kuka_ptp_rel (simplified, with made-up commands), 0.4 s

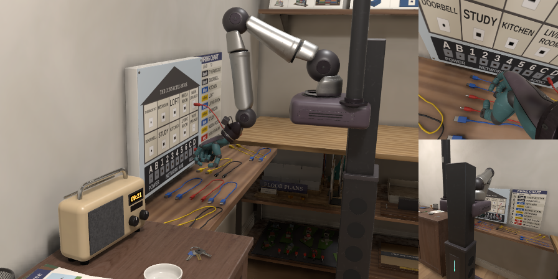R joints -7 64 13 124 7 -51 19, 443 173 108, 8 39 -92, 98 -17 1, 12, tips 17 28 107, 17 66 108, 7 43 74, -10 40 66, -21 39 60. Torso joints 865. Base. Camera -117 1757 624, 32 -92 -24, -94 -33 1

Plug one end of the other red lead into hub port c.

PTP_REL {A1 -1.24, A2 7.09, A3 -0.67, A4 -4.86, A5 -3.52, A6 -1.44, A7 -0.93}
GRIP(12.1)
